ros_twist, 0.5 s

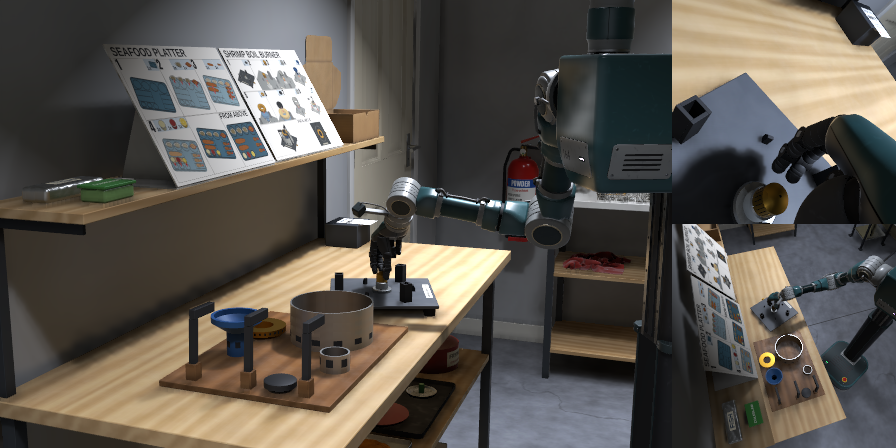R 360 -567 898, 1 0 -100, 20 -98 0, 42, tips 15 19 124, 24 75 125, 6 75 125, -10 39 64, -21 39 59. Base. Camera 590 1384 1390, -6 -98 -19, -100 6 0

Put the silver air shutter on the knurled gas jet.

twist: {linear: {x: 0.048, y: 0.165, z: 0.052}, angular: {x: -0.05, y: 0.10, z: 0.73}}
gripper: {position: 0.068}
thumb: {thumb_x: 0.000, thumb_y: -0.015, thumb_z: 0.000}
index: {index_x: 0.000, index_y: 0.016, index_z: 0.000}
middle: {middle_x: 0.000, middle_y: 0.016, middle_z: -0.001}
ring: {ring_x: 0.000, ring_y: 0.000, ring_z: 0.002}
little: {little_x: 0.000, little_y: 0.000, little_z: 0.000}
cmd_vel: {linear: {x: 0.000, y: 0.000}, angular: {z: 0.000}}
